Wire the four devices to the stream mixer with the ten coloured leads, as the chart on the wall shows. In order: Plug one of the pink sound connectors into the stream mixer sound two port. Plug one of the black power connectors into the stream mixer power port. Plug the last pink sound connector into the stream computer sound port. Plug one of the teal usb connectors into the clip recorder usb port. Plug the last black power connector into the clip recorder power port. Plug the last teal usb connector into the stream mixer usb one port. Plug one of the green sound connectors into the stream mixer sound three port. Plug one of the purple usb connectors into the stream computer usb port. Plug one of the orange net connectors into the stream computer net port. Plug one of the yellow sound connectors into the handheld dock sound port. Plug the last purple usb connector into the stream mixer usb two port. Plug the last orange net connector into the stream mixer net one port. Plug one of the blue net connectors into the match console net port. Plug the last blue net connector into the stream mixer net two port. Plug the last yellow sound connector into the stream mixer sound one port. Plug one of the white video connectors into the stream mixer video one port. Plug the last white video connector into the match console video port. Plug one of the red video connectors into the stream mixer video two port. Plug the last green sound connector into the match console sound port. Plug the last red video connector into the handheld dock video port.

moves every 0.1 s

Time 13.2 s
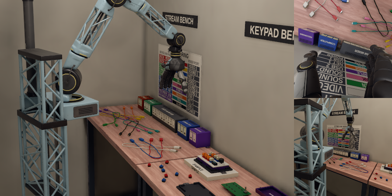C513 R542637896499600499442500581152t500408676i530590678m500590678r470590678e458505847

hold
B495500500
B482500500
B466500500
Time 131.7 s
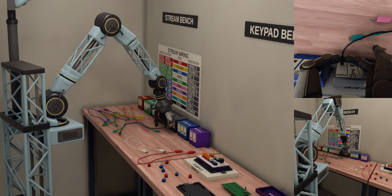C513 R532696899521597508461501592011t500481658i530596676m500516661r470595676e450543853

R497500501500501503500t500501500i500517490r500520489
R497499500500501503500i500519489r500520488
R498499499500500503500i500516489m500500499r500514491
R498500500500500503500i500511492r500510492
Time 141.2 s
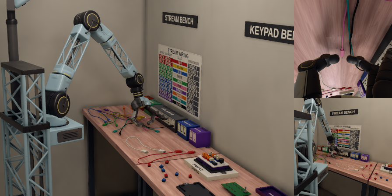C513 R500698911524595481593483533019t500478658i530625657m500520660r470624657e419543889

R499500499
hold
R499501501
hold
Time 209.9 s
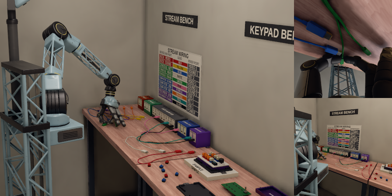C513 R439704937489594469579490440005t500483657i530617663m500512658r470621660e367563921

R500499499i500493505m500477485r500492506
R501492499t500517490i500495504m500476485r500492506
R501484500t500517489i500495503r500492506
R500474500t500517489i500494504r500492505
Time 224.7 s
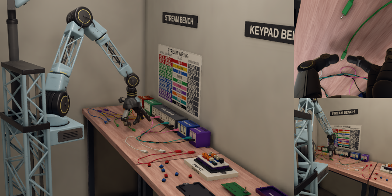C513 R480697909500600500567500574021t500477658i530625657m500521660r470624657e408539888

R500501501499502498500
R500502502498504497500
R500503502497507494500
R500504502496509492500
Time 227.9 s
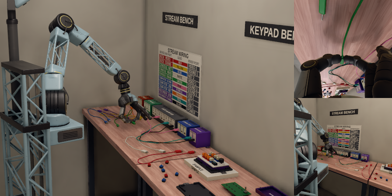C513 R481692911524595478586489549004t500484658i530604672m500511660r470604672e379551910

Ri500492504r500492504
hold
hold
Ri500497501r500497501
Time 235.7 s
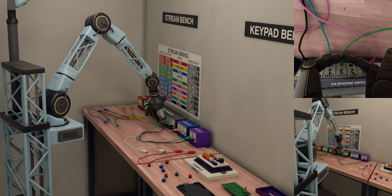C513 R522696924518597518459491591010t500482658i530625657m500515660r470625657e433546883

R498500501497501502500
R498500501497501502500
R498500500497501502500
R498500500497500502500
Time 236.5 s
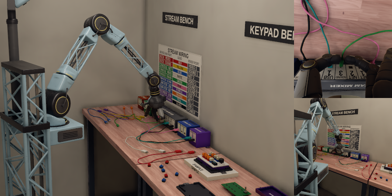C513 R520696924513598512460494592010t500482658i530625657m500515660r470625657e432548888

Rt500502500m500498500
R500500500t500505500m500495500
Rm500495500
Rt500505500m500495500
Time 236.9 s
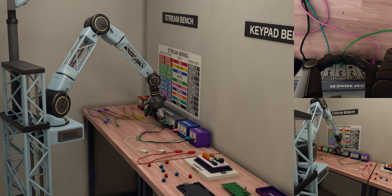C513 R520696924513598512460494592002t500486658i530625657m500511660r470625657e432548888

Rt500504500m500495500
Rt500504500
Rt500500499i500499501m500498499r500499501
R502500501t500501499i500497502m500497498r500496503
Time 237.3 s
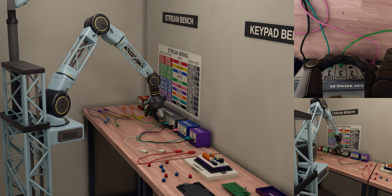C513 R520696924513598512460494592000t500488658i530624657m500509661r470624657e432548888

R504500502i500496503r500496504e499504505
R505500502i500497503r500495504e500504506
R506500503i500495504r500495504e501503504
R508499502i500495504r500496503e503503502
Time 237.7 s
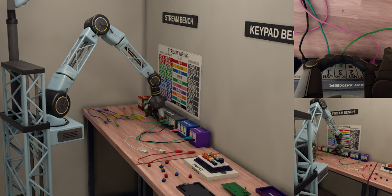C513 R521696924513598512461494592000t500488658i530619662m500508660r470618662e432549889

R509500503r500497502e504504502
R510500504i500498502e504504502
R511500504e505504502
Re504503502
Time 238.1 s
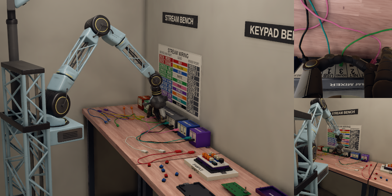C513 R523696924513598512461494592000t500488657i530617664m500508660r470616664e432550890

R507500504i500501499
Ri500503498
Ri500502498
hold
Ri500501499r500500501
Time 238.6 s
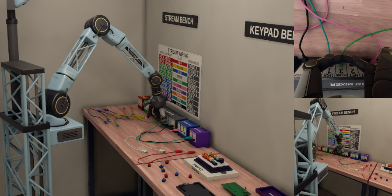C513 R523696925513598512461494592000t500488657i530616665m500508660r470616664e432550890

hold
hold
R505501503t500501500i500505496m500499499r500499500
R503501502t500498501i500505496m500502500r500503497
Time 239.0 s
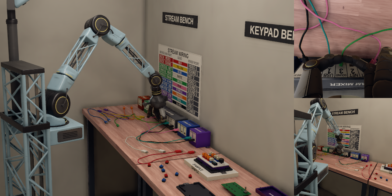C513 R523696925513598512461494592000t500488657i530616664m500508660r470615665e432550890

R501501501t500495501i500505496m500506500r500508493
R499500500t500494501i500505496m500507501r500509493
R497500498t500494501i500505495m500506500r500506495
R496497497t500495501i500504496m500503500
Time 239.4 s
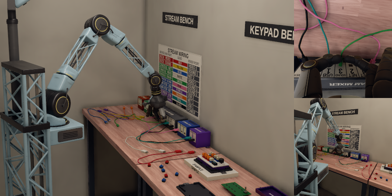C513 R522696925514598512461494592008t500483658i530621660m500515660r470624658e432549889

R495489498499500500500t500498500i500504496
R494483500498500502500t500499500i500503497m500501500
R487484504496500505500t500496500m500505500
R479491507493499508500t500494500m500507500
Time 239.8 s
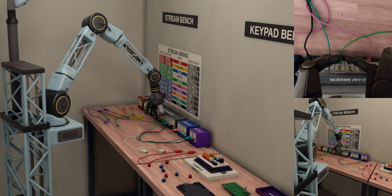C513 R519691925511599509460496592013t500481658i530620661m500517660r470624657e428547889

R468494516492494509500i500503497
R459496526493487508500
R457497535495481504500i500503497e481500512
R457499540497476502500i500503497e481500510
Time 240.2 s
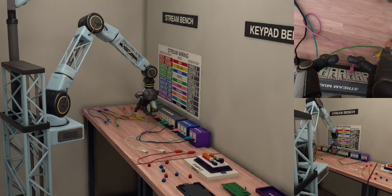C513 R504689934500600501447500584023t500476657i530619662m500522660r470624657e422547893

R458500543499474501500i500506495e483499508
R459500542500474500500e485499506
R459500543500474500500i500508493e485499507
R458500543500473500500i500503497e487501508
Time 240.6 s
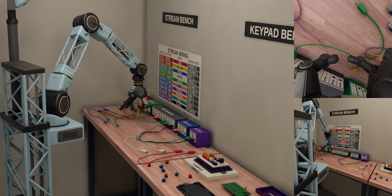C513 R487689952500600499419501559024t500475657i530624658m500523660r470624657e415547897

R458500543500473500500e488502508
R459499542501474500500e488503509
R459500542501474501500e489504510
R459500543500474501500
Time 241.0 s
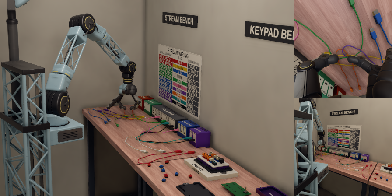C513 R470688970500600500403500524024t500475657i530624657m500523660r470624657e410548901

R459500543500474500500
R458499543501474500500
R458499542501474500500
R459500542500474500500e490511516
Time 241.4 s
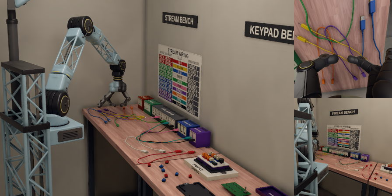C513 R453688987500600499401500486024t500475658i530624657m500523660r470625657e406551906

R459500543500474500500e489513517
R459500542501474500500e490515518
R459502542501475500500
R460505541501476500500
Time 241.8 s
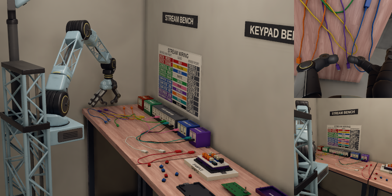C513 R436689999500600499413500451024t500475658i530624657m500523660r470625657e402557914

R465513535500482500500
R472520527500488500500
R482520518
R490516511
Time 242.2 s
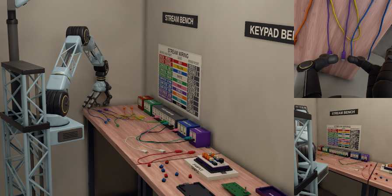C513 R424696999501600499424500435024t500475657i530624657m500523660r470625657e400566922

R496508504501500501500
hold
R500500499
hold
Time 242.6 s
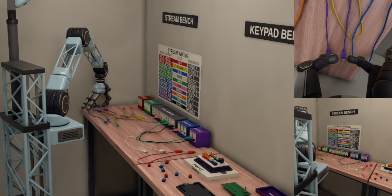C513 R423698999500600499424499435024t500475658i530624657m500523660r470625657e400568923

hold
hold
R501500500501500501500
R501501499502500503500
R501503498504501506500e511496495
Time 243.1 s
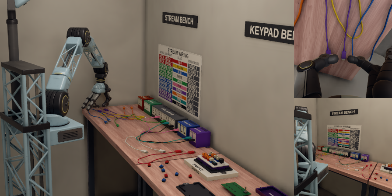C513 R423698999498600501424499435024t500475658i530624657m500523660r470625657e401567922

R502504497505501508500
R502504497506500510500
R502504496506499511500
R502504496506500511500
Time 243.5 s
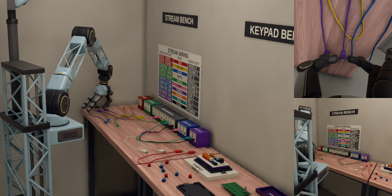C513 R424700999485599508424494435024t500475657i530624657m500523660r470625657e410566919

R502504496506500510500
R502505497506499509500
R502505498505499507500e527504492
R501508499503500505500e522506495
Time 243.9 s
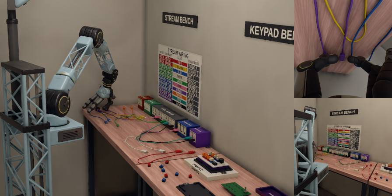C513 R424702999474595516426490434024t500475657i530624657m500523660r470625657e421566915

R500510499t500502500m500498500e516507499
Rt500505500m500495500e509506500
R499504499
Rt500504501m500495500
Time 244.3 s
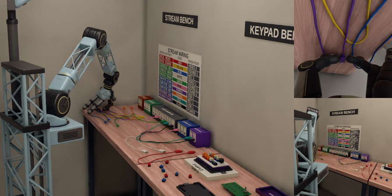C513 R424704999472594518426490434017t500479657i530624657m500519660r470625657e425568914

Rt500503501m500495500
Rt500503501m500495500
Rt500503501m500495500
Rt500504500m500495500
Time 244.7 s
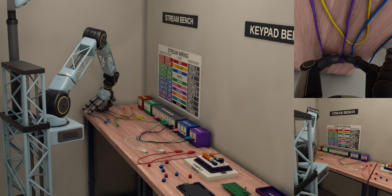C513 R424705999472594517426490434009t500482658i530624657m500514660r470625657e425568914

Rt500502499i500499501m500495498r500499501
Rt500503498i500497503m500494497r500497503
R500500500i500495504m500493497r500495504
R500492500t500504498i500495504m500493497
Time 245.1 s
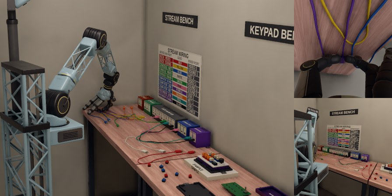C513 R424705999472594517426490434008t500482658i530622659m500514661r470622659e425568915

R500482500m500492496r500497502
R500470500t500505497i500496503m500491495r500496503
R501463498500501500500i500495503r500495504
R502456491500506500500
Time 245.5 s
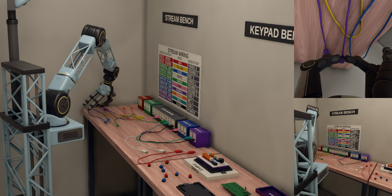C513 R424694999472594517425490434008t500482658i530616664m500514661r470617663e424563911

R505454481500513500500t500507496i500497503m500489494r500496503
R509461465499523500500i500497502m500488494r500497502e489458459
R513473453499532501500t500508496i500497503m500487493r500497502e492457450
R514482447500536501500i500497502r500497502e486459449
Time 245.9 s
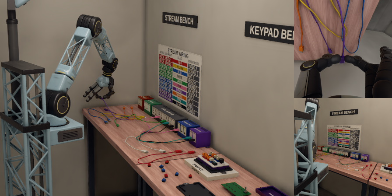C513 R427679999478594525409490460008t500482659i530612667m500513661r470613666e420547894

R513484447500537500500t500509495i500498501m500486492
R511486451499534500500r500498502
R510488457499530500500t500510494i500498501m500485491r500498502
R510491467499523500500
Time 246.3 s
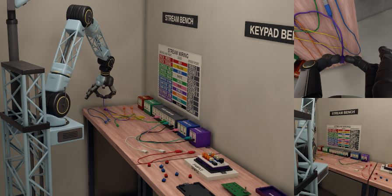C513 R432673984492594533401489508008t500482659i530610668m500513661r470611668e408533877

R506493478499515500500t500511494i500498502m500483490r500499500
R503497489499508500500
Rt500512493i500497502m500482489
Rt500511494i500497502m500483490r500494503
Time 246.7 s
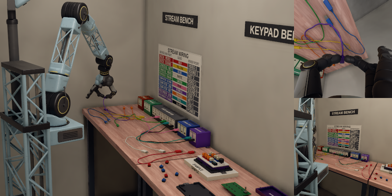C513 R434671978497594533403489523008t500482659i530608670m500513661r470609669e404530873

Rt500509495i500495503m500486492r500492505
Ri500495503r500492505
R502500496500501499500i500495503r500491504
R505500490500502498500i500496502r500494503
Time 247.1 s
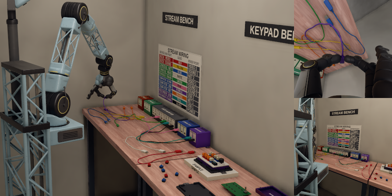C513 R434671977498594533403490523008t500482659i530603673m500513661r470600674e404530873

R511501477500503498500r500495502
R518502466499504498500
R524504456499505499500i500497501r500498501
R526504452500505500500
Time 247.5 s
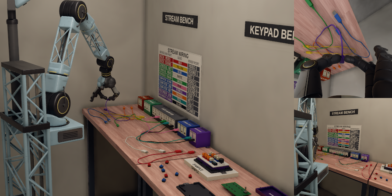C513 R441672965502595532404492528008t500482659i530599675m500513661r470595676e403527866

R527505449500505500500
R527504449500505500500i500497501
R527504449499506500500e498493479
R527504449499506500500
